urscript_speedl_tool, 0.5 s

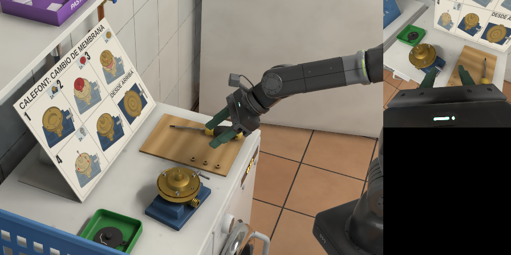R 67 1010 1128, -71 70 -6, -12 -4 99, 55. Camera 1152, 1 66 75, 100 -1 0

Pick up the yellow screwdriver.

speedl(in_tool([-0.157, 0.130, -0.040, -0.30, 0.43, 0.28]), a=5)
rq_move(127)
